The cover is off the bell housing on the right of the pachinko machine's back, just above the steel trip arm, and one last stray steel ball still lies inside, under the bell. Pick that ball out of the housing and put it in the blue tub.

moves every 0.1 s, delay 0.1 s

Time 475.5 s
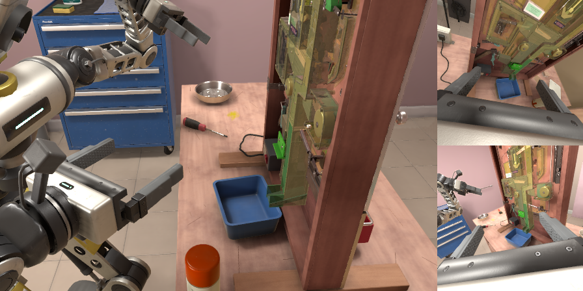C535 R479569350553507584585497447110e411625290 L494566458581550468481472406110e443594521

hold
R500499501
R500497503502499500500
R500492507505497500500e504499501
R501486512508495500500e507498501
R501480517511494499500e510497502
R500476520515492500500e513497504
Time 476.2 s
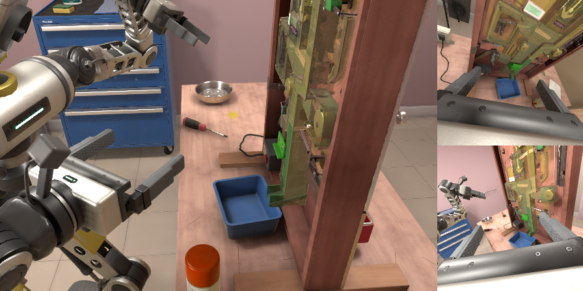C535 R479565354549500587587502451110e414624291 L494566458581550468481472406110e443594521

R500471523518491501500e515496504
R500467524520490503500e518494505
R501464525522488505500e520492506
R503463525524487507500e522490507
R506463524525488510500e523489508
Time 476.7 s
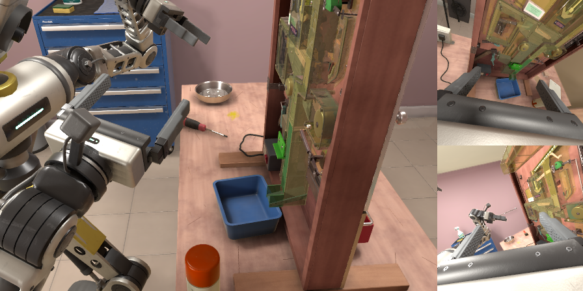C535 R479548367533470590594521473110e424620294 L494566458581550468481472406110e443594521

R510465524525488513500e524487508
R515468525524489516500e525484509
R522474525523490519500e525482509
R527482527522492522500e525480510
R533492529519494526500
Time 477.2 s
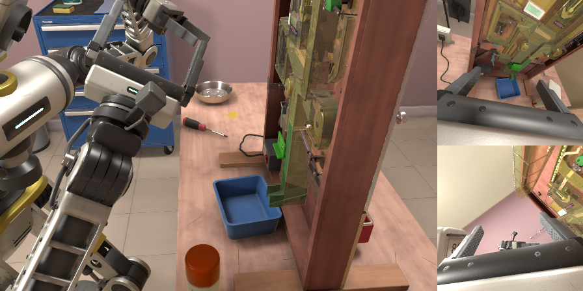C535 R485532379528443578587549504110e435613298 L494566458581550468481472406110e443594521

R537502531516497528500
R539513531513500528500
R541524530509503529500
R541533528506506529500
R539541523503510528500e516470512
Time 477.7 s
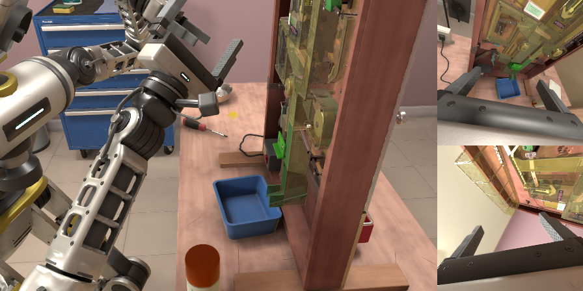C535 R505536396554444563553581526110e447601305 L494566458581550468481472406110e443593521

R536548517500513526500e514470512
R532550508498515523500e511469509
R528551501496516521500e510473512
R524548493495518518500e508474510
R519543488494518515500e507477511
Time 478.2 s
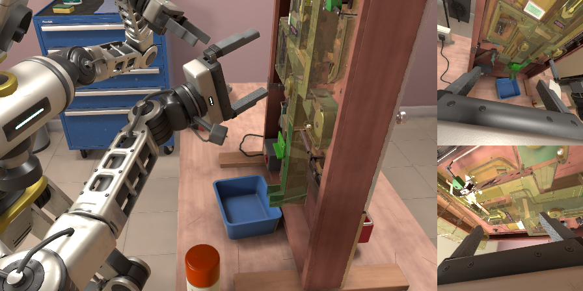C535 R523560403586476545517597518110e454587311 L494566458581550468481472406110e443594521

R515537483493517512500e504479508
R511531481493516510500e504482509
R508525481494515507500e503484508
R506519483495512505500e502487506
R504514486497509504500e501490504
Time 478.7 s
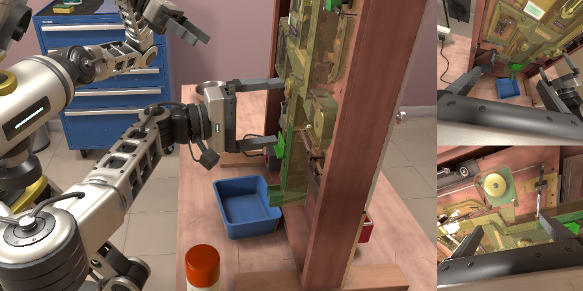C535 R531580394599500516500600502110e456575316 L494566458581550468481472406110e443594521

R502508490498506503500
hold
hold
R500500500
hold
hold
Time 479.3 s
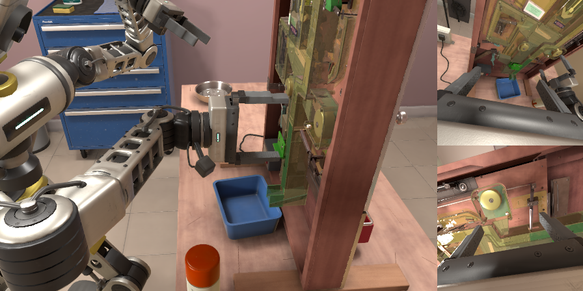C535 R532583390600504509496600500110e456574317 L494566458581550468481472406110e443594521

R501500500500500501460
R503499500499500503460
R505498500499500507460
R507499500499500510460
R508498500499500511466
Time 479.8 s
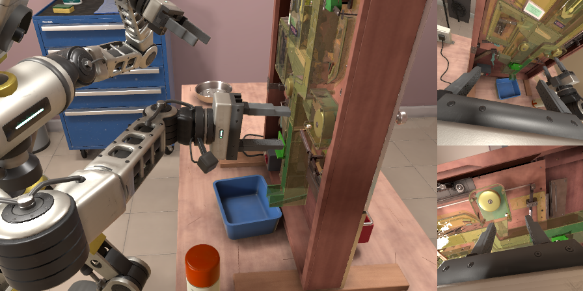C535 R534583390599513509487599499030e456571317 L494566458581550468481472406110e443594521

R509498499499500511500
R509498499500500511500
R508498500500499511500
R508499500499499510500
R508500500499500508500
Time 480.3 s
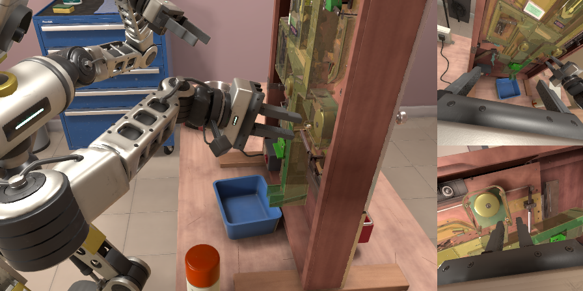C535 R538582390595531509469595497025e456567319 L494566458581550468481472406110e443594521

R509502500500500506500
R509503501
R509503500
R508503500e501500503
R506503500e501497504
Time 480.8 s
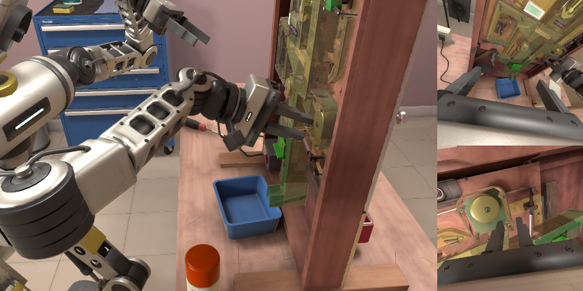C535 R543583390592537509463593497025e457566322 L494566458581550468481472406110e443594521

R504502501e501499503
hold
R501500500
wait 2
R500500500500500500496
hold
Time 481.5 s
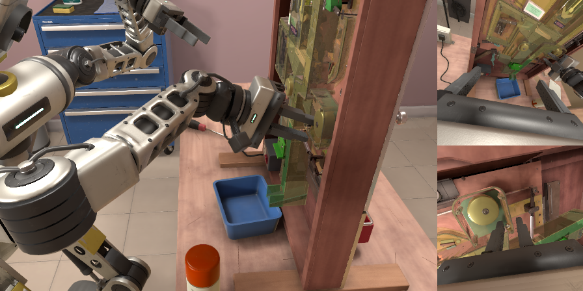C535 R544584390592537509463593497025e457565323 L494566458581550468481472406110e443594521

hold
hold
R499500500500500500496
hold
hold
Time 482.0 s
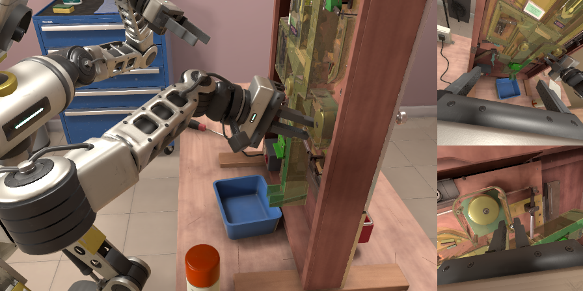C535 R544584390592537509463593497017e457565323 L494566458581550468481472406110e443594521

hold
R499501500
R498501499
R497501499
R497500500
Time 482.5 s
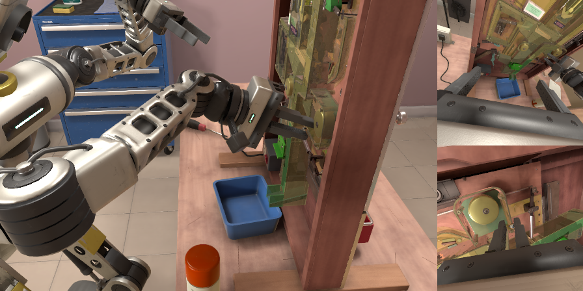C535 R544584390593537509463593497017e457565323 L494566458581550468481472406110e443594521

R497499500
hold
hold
R501500500500500500490
hold
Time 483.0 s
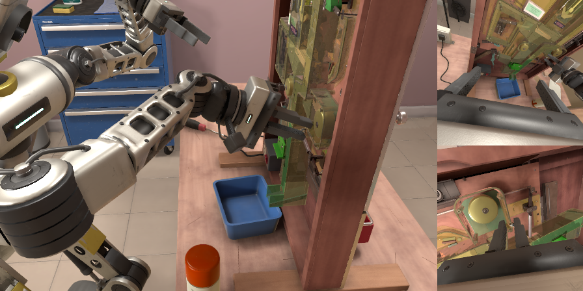C535 R543584390592537509463593497011e457565322 L494566458581550468481472406110e443594521

R500500500
hold
hold
R498499500
R496498500
R493497499
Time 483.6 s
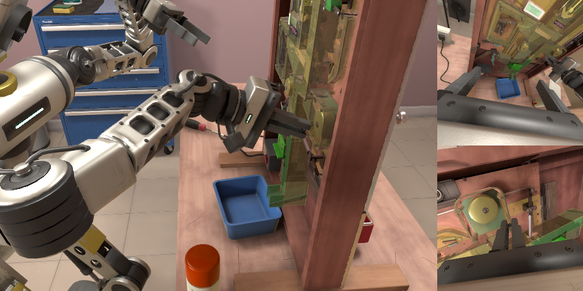C535 R542583390592537509463593497008e457565322 L494566458581550468481472406110e443594521

R490496499
R488495499
R486494499
R488495499
R491496499
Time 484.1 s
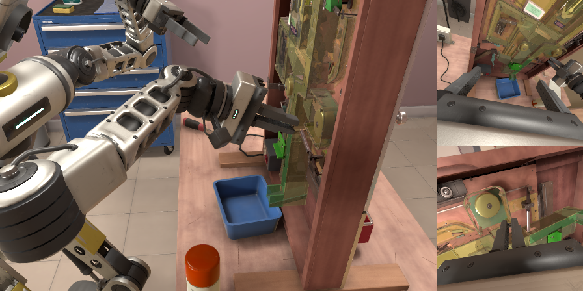C535 R536581389592537509463593497008e455563319 L494566458581550468481472406110e443594521

R495498500
hold
hold
hold
R499502501498499500500
R497505502497498501500
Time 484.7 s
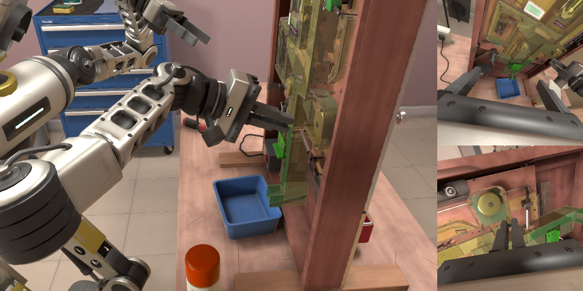C535 R534580389592537509463593496008e455563318 L494566458581550468481472406110e443594521

R495508503495495501500
R493511504493493502500
R490516505491491503500
R488518507489489503500
R487520507488488503500
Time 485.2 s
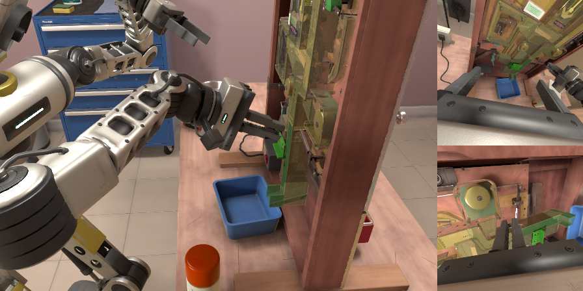C535 R530587392589542516461589478008e454563316 L494566458581550468481472406110e443594521

R487521507487488503500
R487521508487487503500
R488521508487487504500e498494500
R489521508487488504500
R491521508487488503500
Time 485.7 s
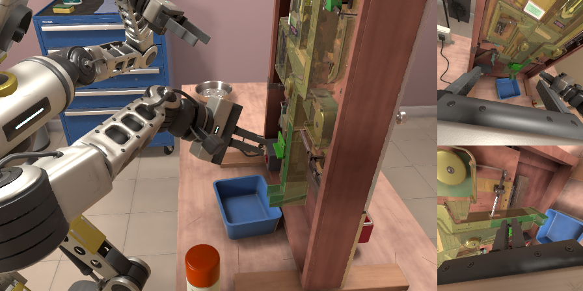C535 R524597395582551524464580451008e453562315 L494566458581550468481472406110e443594521

R493521507487487503500
R495521507487487504500
R496521508487488504500
R496521508487488503500
R496521507487488503500
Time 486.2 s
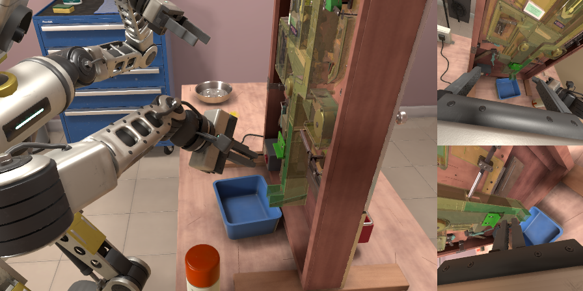C535 R521609399573562528474563427008e454560318 L494566458581550468481472406110e443593521

R495521507487487504500
R496521507487487504500
R496521507488487503500
R496521507488488503500
R495521507487488504500e504498515
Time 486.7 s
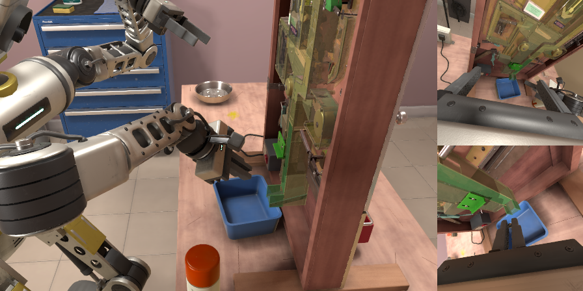C535 R518621404561574528492540409008e457560325 L494566458581550468481472406110e443594521

R496521507487488504500e504498517
R496520506487487503500
R496521506487487503500
R496521506487488503500
R496520506487488503500
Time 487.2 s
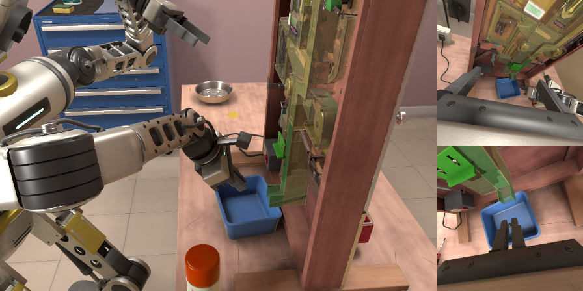C535 R516632407551583521513517402008e459561334 L494566458581550468481472406110e443594521

R496519505488488503500
R497516504490490503500
R497513503492492502500
R498509503494495501500
R499506501496497501500
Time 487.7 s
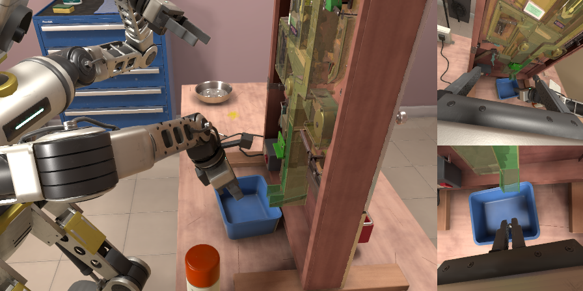C535 R514640409544589514529501404008e461565341 L494566458581550468481472406110e443593521

hold
hold
hold
R502505501
R503512501
R505519502
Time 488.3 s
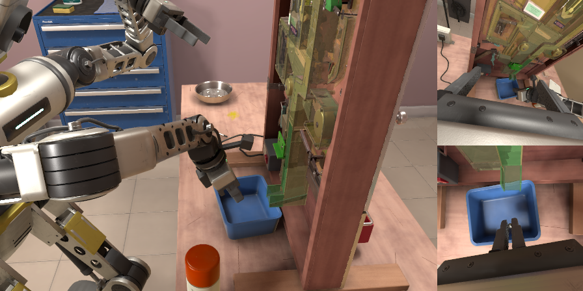C535 R515643409543589513530500405008e461567342 L494566458581550468481472406110e443594521

R507523502
R507526503e502515510
R507524502
R505519502
R503514501e501517500
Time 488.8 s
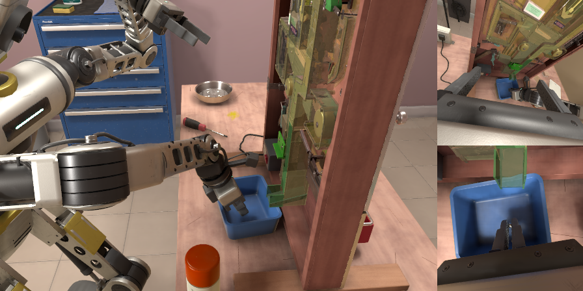C535 R518655411543589513530500404008e462575347 L494566458581550468481472406110e443593521

R502510500e501515499
R502508500e500510499
R502506500e500507501
R501504501
R500502500
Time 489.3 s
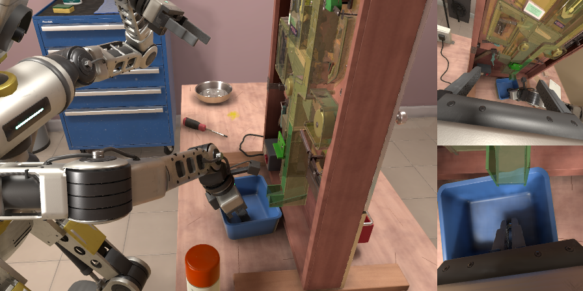C535 R519659411543589513530500404008e462581347 L494566458581550468481472406110e443594521

hold
hold
hold
R500500500500500500516
hold
hold
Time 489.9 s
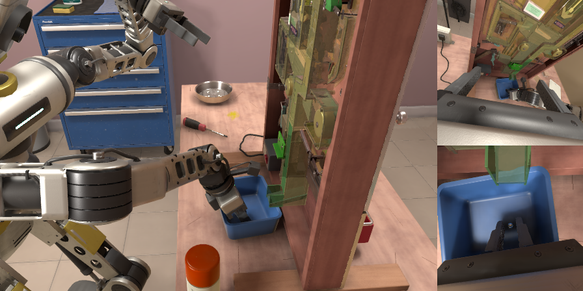C535 R519660411544589513530500404024e462581346 L494566458581550468481472406110e443594521

hold
R500498500
R499494500
R497487499
R494480498
R493474498
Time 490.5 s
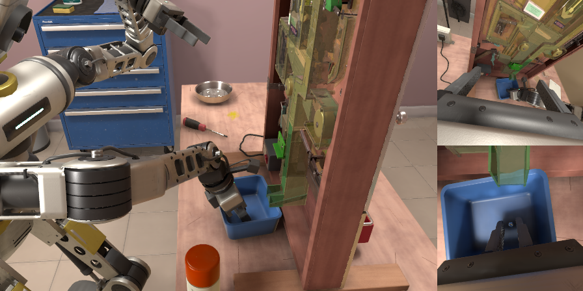C535 R518656410544589513530500405024e462577344 L494566458581550468481472406110e443594521

R493471498
R492470497
R490469497
R489468497e496477492
R489469497e495477492
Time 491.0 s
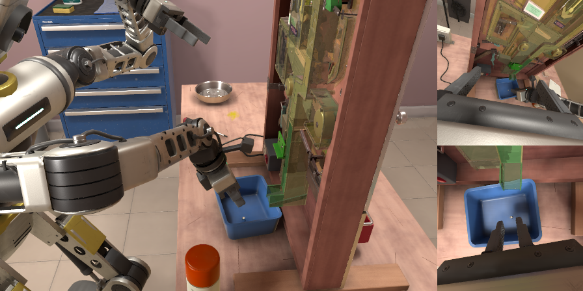C535 R514640409544589514530500405024e461566339 L494566458581550468481472406110e443594521

R491474497500500500526
R493482498
R496490499
hold
R500499500
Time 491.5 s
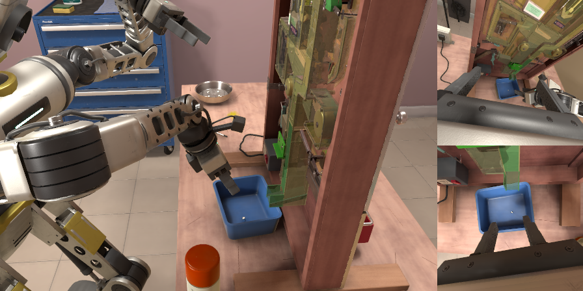C535 R510629408544589513530500404050e459560336 L494566458581550468481472406110e443594521

hold
hold
hold
hold
hold
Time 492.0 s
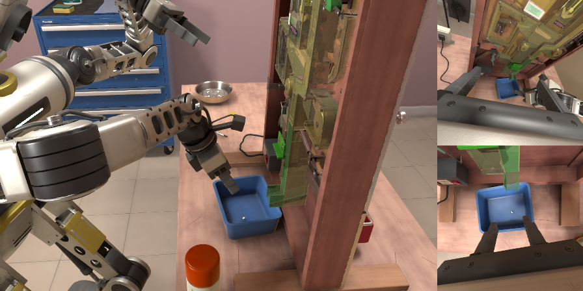C535 R510629408544589513530500405050e459560337 L494566458581550468481472406110e443594521

hold
hold
hold
hold
hold
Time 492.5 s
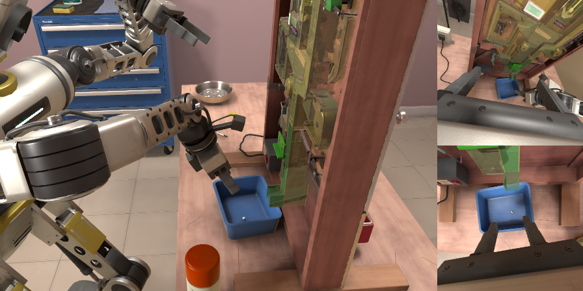C535 R510629408544589513530500405050e459560337 L494566458581550468481472406110e443594521

done
